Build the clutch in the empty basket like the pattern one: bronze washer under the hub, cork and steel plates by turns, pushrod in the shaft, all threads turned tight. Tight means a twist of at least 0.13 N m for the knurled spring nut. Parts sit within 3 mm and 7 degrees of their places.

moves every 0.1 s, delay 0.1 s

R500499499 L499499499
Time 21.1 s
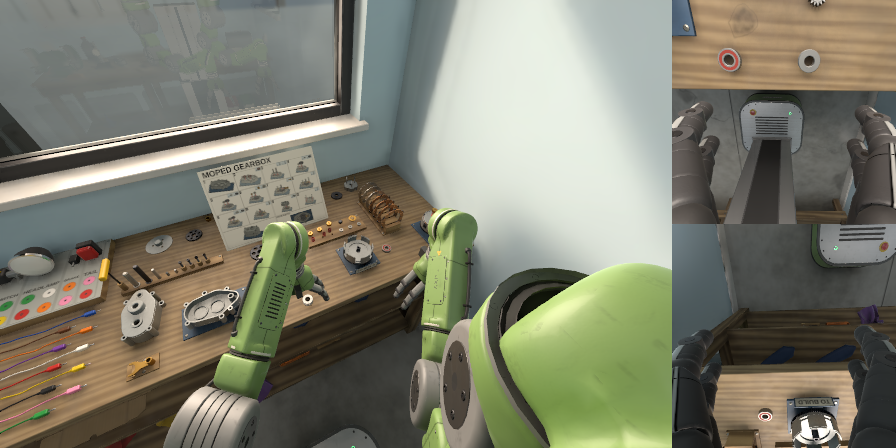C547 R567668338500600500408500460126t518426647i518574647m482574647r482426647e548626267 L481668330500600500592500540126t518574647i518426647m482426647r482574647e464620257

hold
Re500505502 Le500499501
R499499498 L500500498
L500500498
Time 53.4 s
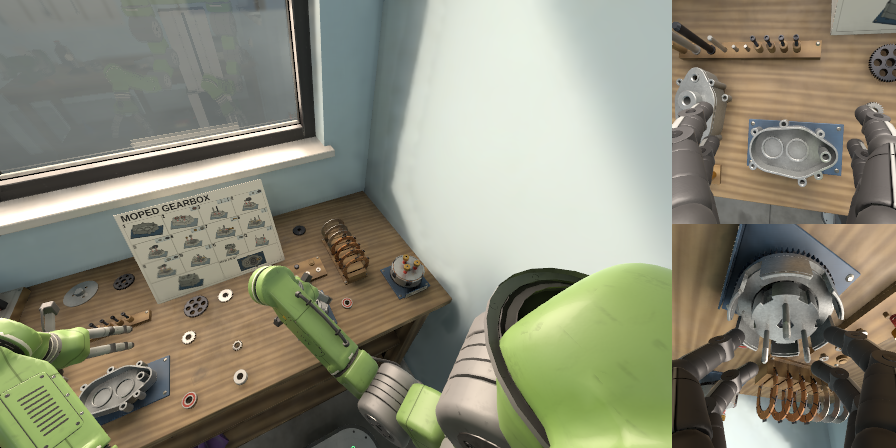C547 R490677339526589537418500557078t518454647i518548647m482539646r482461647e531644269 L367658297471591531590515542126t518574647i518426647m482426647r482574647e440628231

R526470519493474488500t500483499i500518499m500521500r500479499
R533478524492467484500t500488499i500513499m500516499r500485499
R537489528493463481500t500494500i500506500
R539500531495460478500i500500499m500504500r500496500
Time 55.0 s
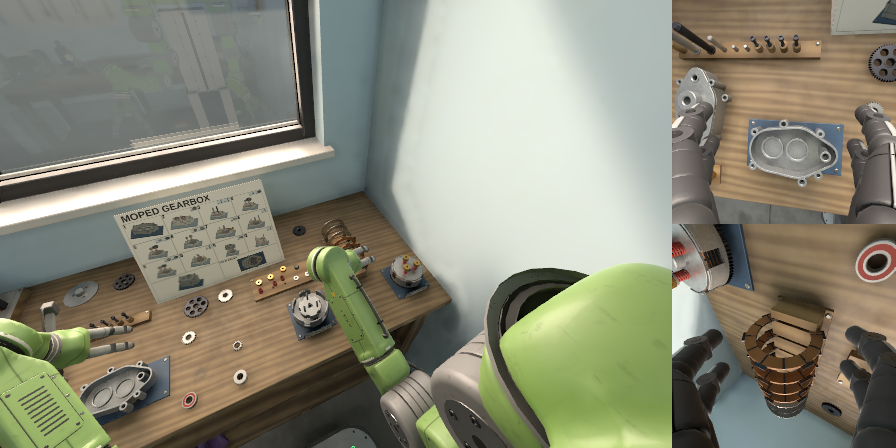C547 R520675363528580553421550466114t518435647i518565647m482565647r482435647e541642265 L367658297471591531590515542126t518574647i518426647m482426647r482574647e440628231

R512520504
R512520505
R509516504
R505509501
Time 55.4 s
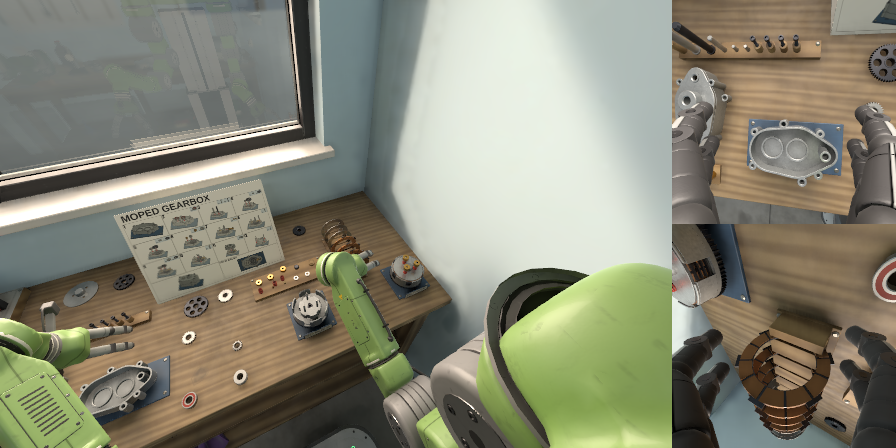C547 R525683365528581552420550466114t518435647i518565647m482565647r482435647e542644264 L367658297471591531590515542126t518574647i518426647m482426647r482574647e440628231

hold
R501499499
hold
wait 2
R500499500
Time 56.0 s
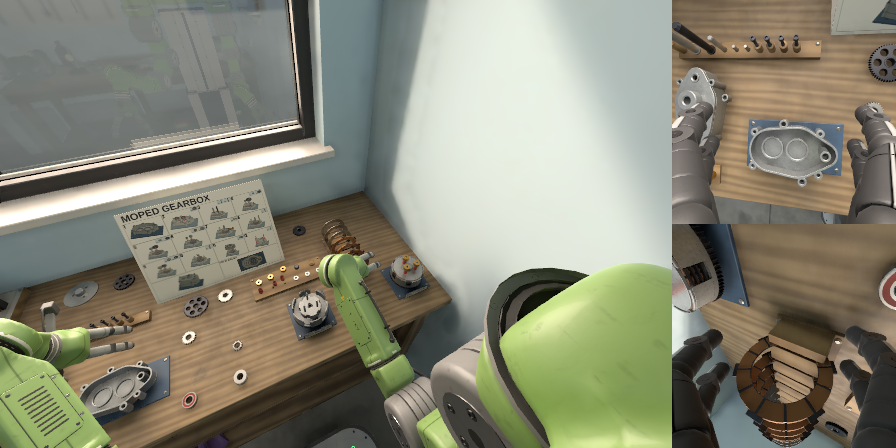C547 R525684365528580553420550466114t518435647i518565647m482565647r482435647e542645264 L367658297471591531590515542126t518574647i518426647m482426647r482574647e440628231

hold
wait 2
Rm500494501r500506501
hold
Rm500494501r500506501
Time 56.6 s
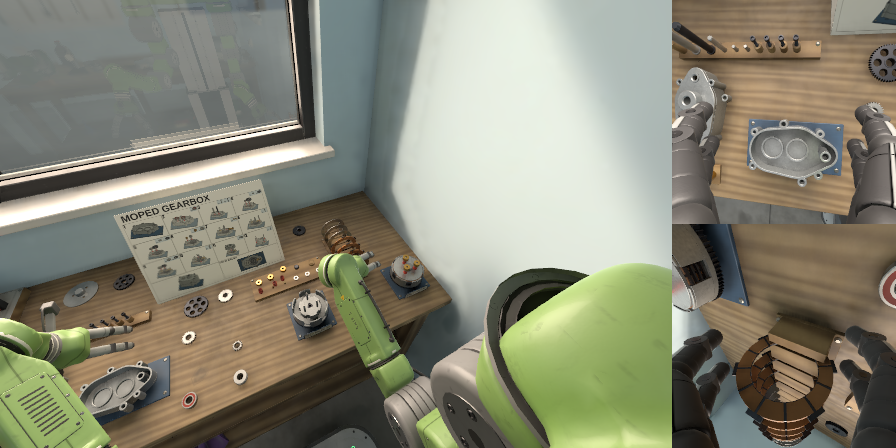C547 R525684365528580553420550466114t518435647i518565647m482564647r482436647e542645264 L367658297471591531590515542126t518574647i518426647m482426647r482574647e440628231

Rm500494501r500506501
Rm500494501r500506501
Rm500494501r500506501
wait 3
R499497499
R497493498
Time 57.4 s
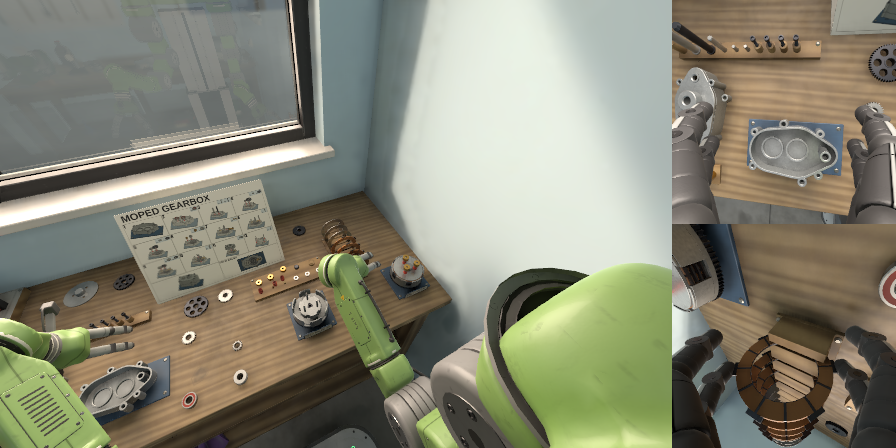C547 R525684365528580553420550466114t518435647i518565647m482559648r482441648e542645264 L367658297471591531590515542126t518574647i518426647m482426647r482574647e440628231

R494488496
R493485495
R492482495
R491479495499498500500
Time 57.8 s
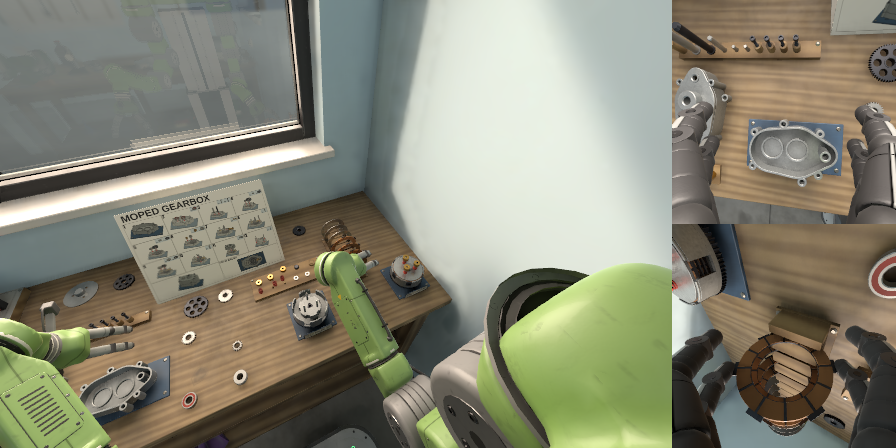C547 R523680364528580553420550466114t518435647i518565647m482559648r482441648e542644264 L367658297471591531590515542126t518574647i518426647m482426647r482574647e440628231

R490471493494493498500
R489462491488487496500
R487452488482480493500
R486447487477474489500
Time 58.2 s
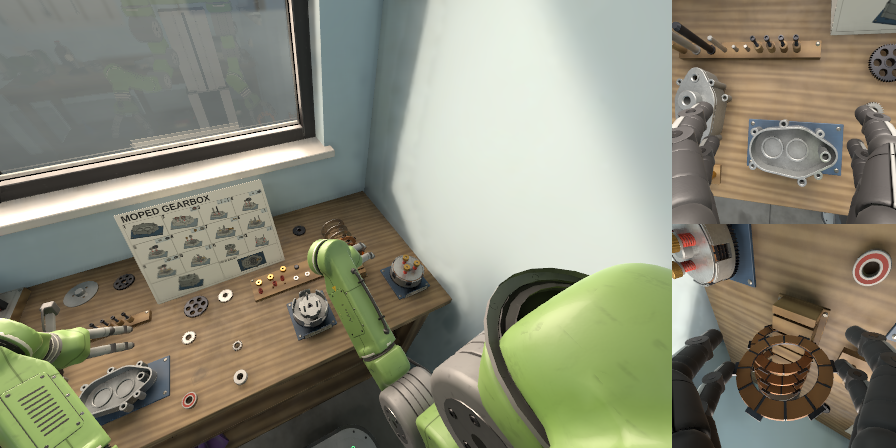C547 R518668361525584548426549454114t518435647i518565647m482559648r482441648e540639267 L367658297471591531590515542126t518574647i518426647m482426647r482574647e440628231

R483453486475470484500
R481464485475468480500
R478479483477466476500e478463516 Le500501500
R476489483481465472500
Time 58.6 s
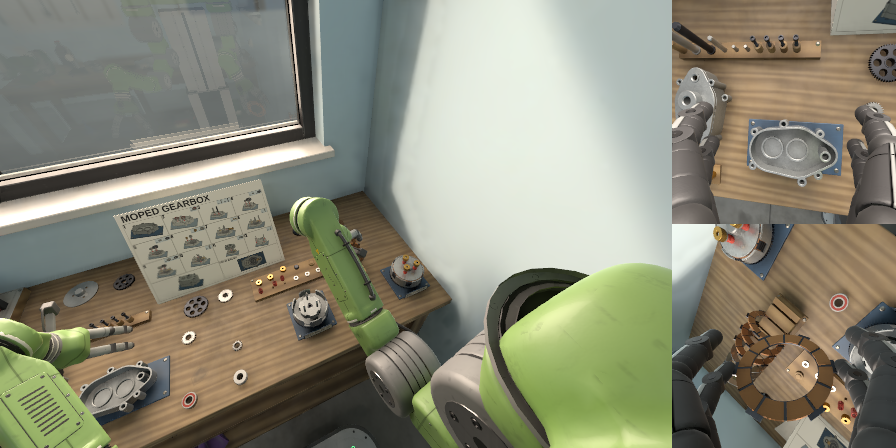C547 R510649354531591527470536412114t518435647i518565647m482559648r482441648e530618278 L367658297471591531590515542126t518574647i518426647m482426647r482574647e440628231

R474496482486465469500e476488501
R474499480491466468500e478499493
R473509478497466467500e484511484
R475520477502466468500e492518478
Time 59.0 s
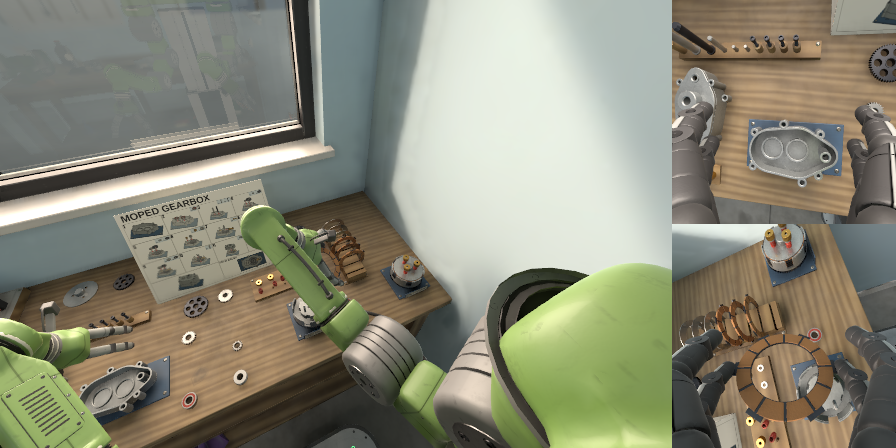C547 R501647348553580529523520405114t518435647i518565647m482559648r482441648e523615278 L367658297471591531590515542126t518574647i518426647m482426647r482574647e440628230

R477539476506468470500
R479549478510470473500
R484551482510476480500
R490547487508483487500
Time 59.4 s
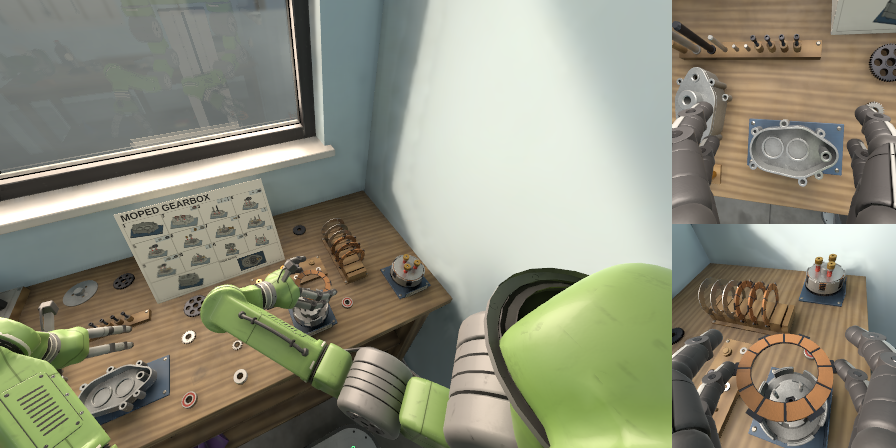C547 R491659340561550561569504428114t518435647i518565647m482559648r482441648e522625268 L368657297471591531590515542126t518574647i518426647m482426647r482574647e440628231

R495534494504491494500
R499520498
R501508500
R502502499
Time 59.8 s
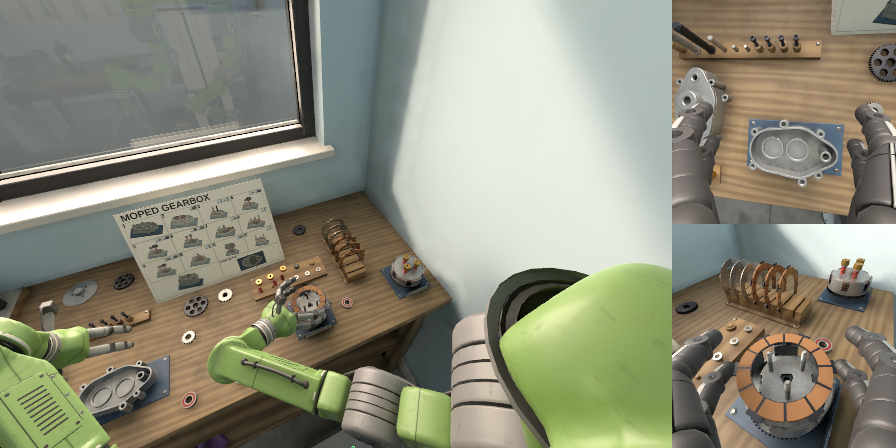C547 R487674336556537574580499440114t518435647i518565647m482559648r482441648e523633265 L367658297471591531590515542126t518574647i518426647m482426647r482574647e440628231

hold
hold
hold
hold
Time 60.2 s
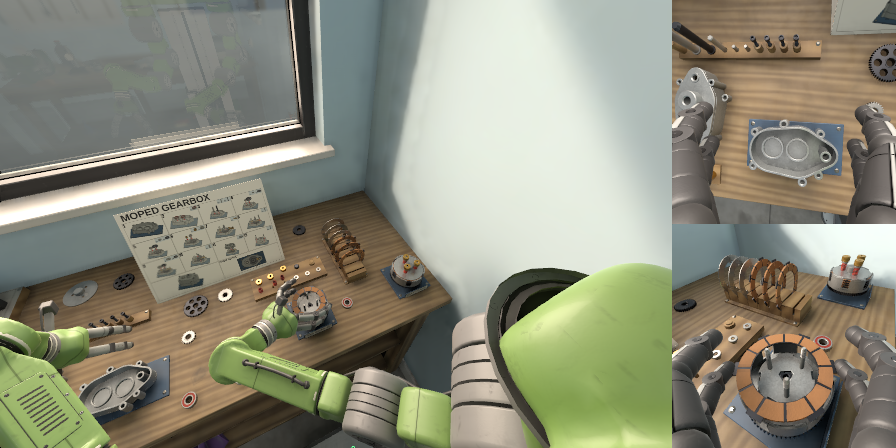C547 R487674336556537574580500440114t518435647i518565647m482559648r482441648e523633265 L367657297471591531590515542126t518574647i518426647m482426647r482574647e440628231

R502501500
R502502500
R502503499500499500500
R502504499
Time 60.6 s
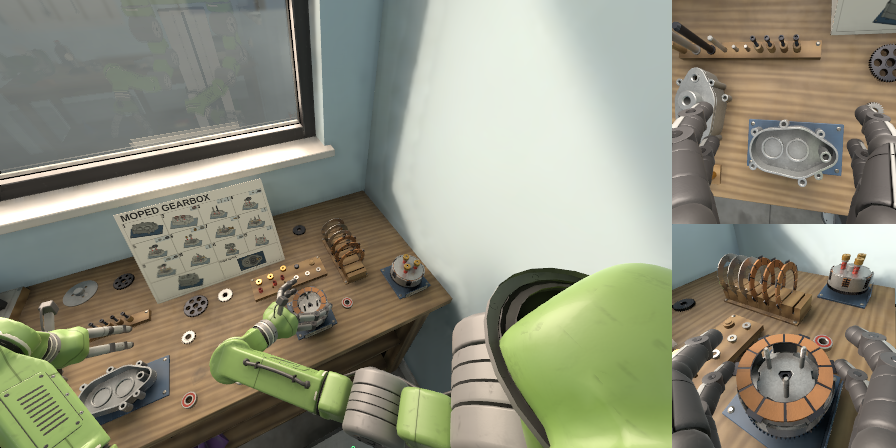C547 R487675337556538574580500440114t518435647i518565647m482559648r482441648e523633265 L367658297471591531590515542126t518574647i518426647m482426647r482574647e440628231

R502507499
R502508499
R501511499500500501500
R501512500
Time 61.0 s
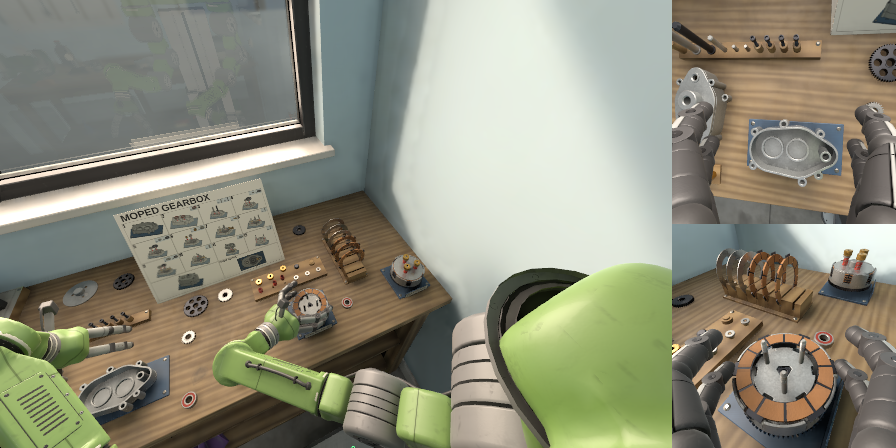C547 R487678336555537574580500440114t518435647i518565647m482559648r482441648e523634265 L367657297471591531590515542126t518574647i518426647m482426647r482574647e440628231

R501512500
R501510499
R501505499
hold
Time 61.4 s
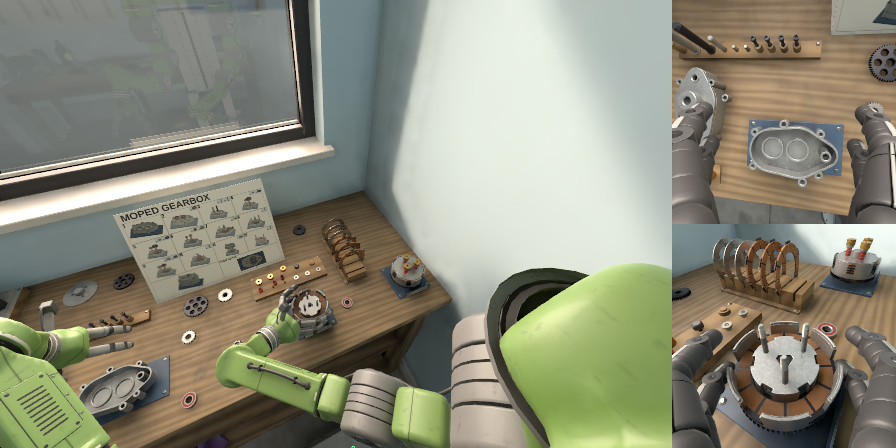C547 R487683336555538574580500440114t518435647i518565647m482559648r482441648e522636265 L367657297471591531590515542126t518574647i518426647m482426647r482574647e440628231

hold
Rm500496501r500504501
Rm500499500r500501500
Ri500501500m500501500r500499500
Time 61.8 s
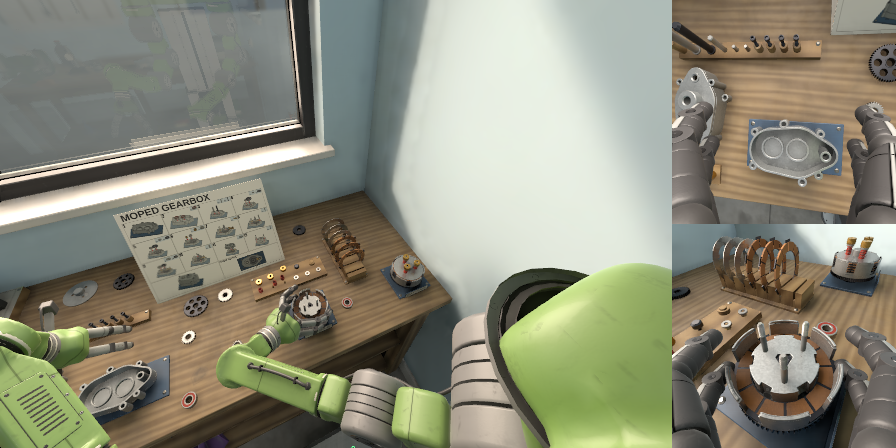C547 R487683336555538574580500440114t518435647i518565647m482559648r482441648e522636265 L367657297471591531590515542126t518574647i518426647m482426647r482574647e440628231

R501497500t500498500i500502500m500501500r500499500
R502488502499502501500i500501500m500501500r500499500
R503477506497505504500i500499500
R507466517493513511500m500502500r500498500
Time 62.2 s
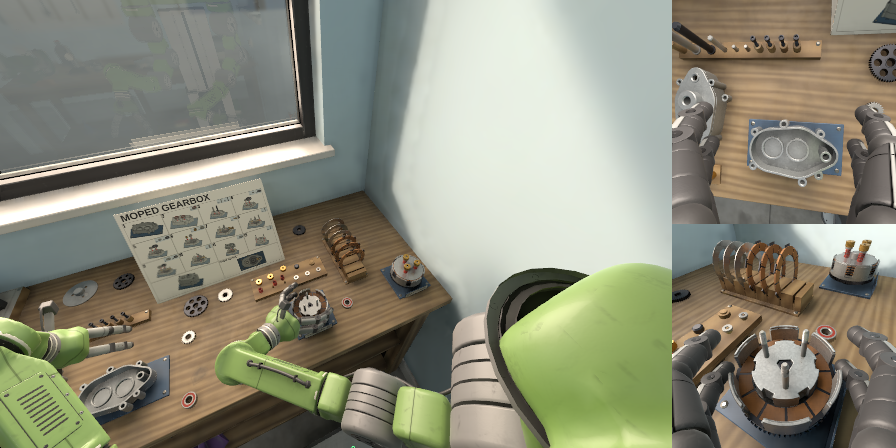C547 R488680337556539573579500439117t518433647i518567646m482560648r482440648e522635265 L367658297471591531590515542126t518574647i518426647m482426647r482574647e440628231

R511459529491522518500t500501500m500503499r500496499
R514459538490529525500m500503499
R516465542492532530500t500502500m500503499r500497499
R517478543497534532500t500501500
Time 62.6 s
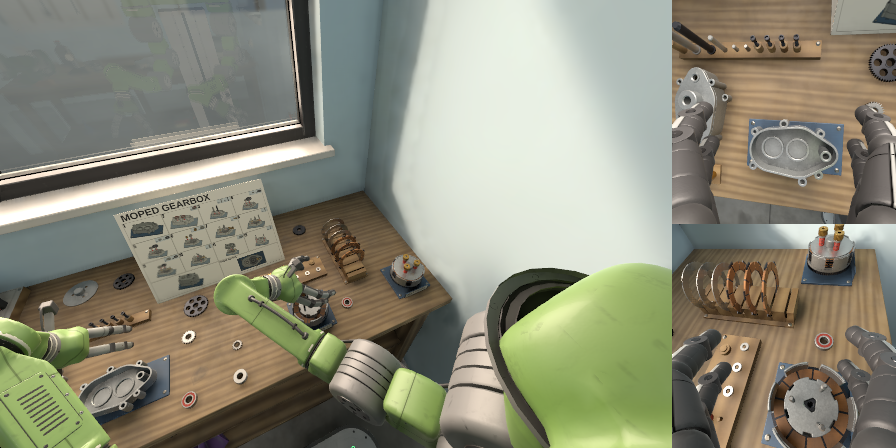C547 R492665349561565546553511416115t518434647i518565647m482563647r482436647e519627274 L367657298471591531590514542126t518574647i518426647m482426647r482574647e440628231

R518490542501535533500
R518497540507535533500
R517500537512534531500
R516504536518534529500
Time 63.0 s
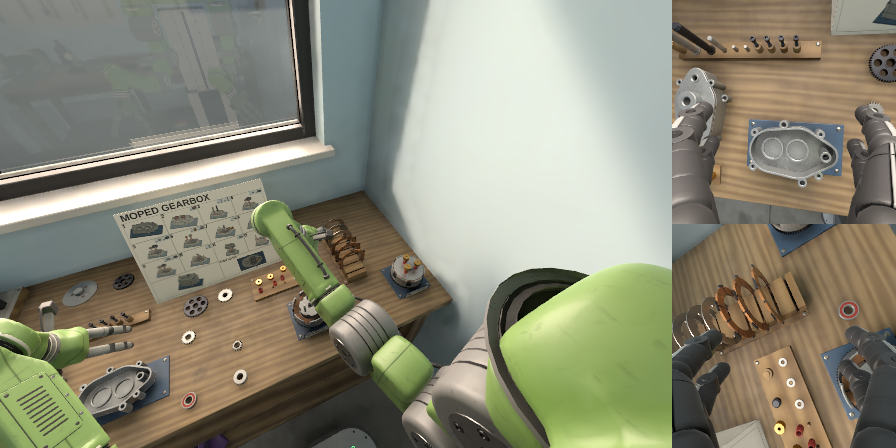C547 R499662366541588524495528404114t518435647i518565647m482564647r482436647e519623290 L368658297471591531590515542126t518574647i518426647m482426647r482574647e440628230

R514506535522535526500
R511511535526535522500
R509515535528533518500e509521494
R507519530526528512500
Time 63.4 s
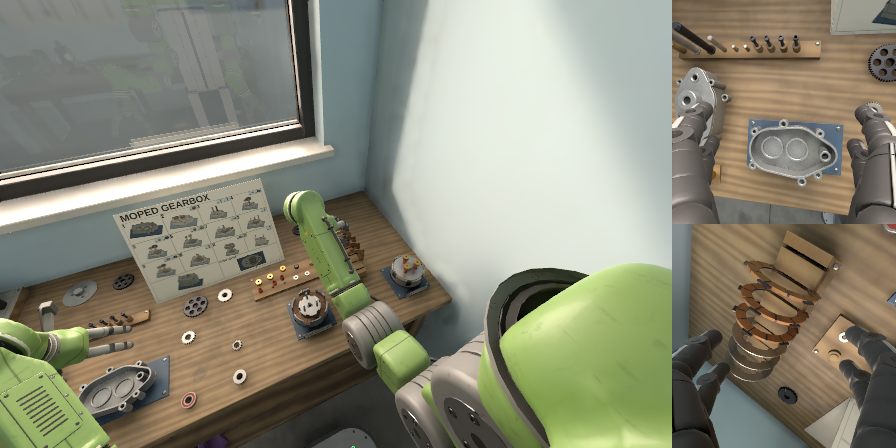C547 R504666382524590538439544434114t518435647i518565647m482564647r482435647e524632295 L367657297471591531590515542126t518574647i518426647m482426647r482574647e440628231

R507520523521522508500
R506516514513512504500
R504509506506504501500
hold
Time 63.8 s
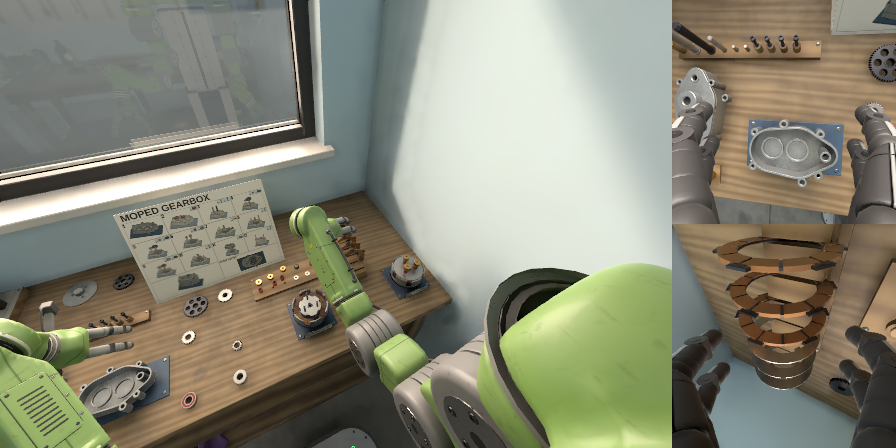C547 R507672392527581552420549465114t518435647i518565647m482564647r482435647e526638293 L367658297471591531590515542126t518574647i518426647m482426647r482574647e440628230

hold
hold
R501500499
hold
R503503500
